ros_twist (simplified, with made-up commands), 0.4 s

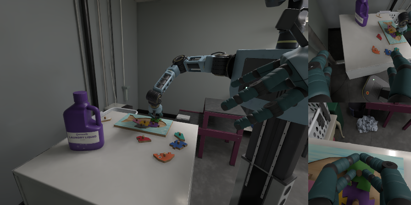R 279 -529 58, -37 -51 -78, -81 59 0, 0, tips 19 -6 130, 19 7 130, -19 12 131, -19 -14 131. L 443 113 382, 34 -69 -64, -85 -52 10, 112, tips 19 66 131, 19 -66 131, -19 -66 131, -19 66 131. Base. Camera 711 276 464, -43 -84 -33, -89 45 2

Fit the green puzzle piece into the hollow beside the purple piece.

right_twist: {linear: {x: 0.001, y: 0.000, z: -0.012}, angular: {x: 0.00, y: 0.00, z: 0.00}}
right_gripper: {position: 0.000}
right_thumb: {thumb_x: 0.000, thumb_y: 0.000, thumb_z: 0.000}
right_index: {index_x: 0.000, index_y: 0.000, index_z: 0.000}
right_middle: {middle_x: 0.000, middle_y: 0.000, middle_z: 0.000}
right_ring: {ring_x: 0.000, ring_y: 0.000, ring_z: 0.000}
left_twist: {linear: {x: 0.000, y: 0.000, z: 0.000}, angular: {x: 0.00, y: 0.00, z: 0.00}}
left_gripper: {position: 0.112}
left_thumb: {thumb_x: 0.000, thumb_y: 0.000, thumb_z: 0.000}
left_index: {index_x: 0.000, index_y: 0.000, index_z: 0.000}
left_middle: {middle_x: 0.000, middle_y: 0.000, middle_z: 0.000}
left_ring: {ring_x: 0.000, ring_y: 0.000, ring_z: 0.000}
cmd_vel: {linear: {x: 0.000, y: 0.000}, angular: {z: 0.000}}
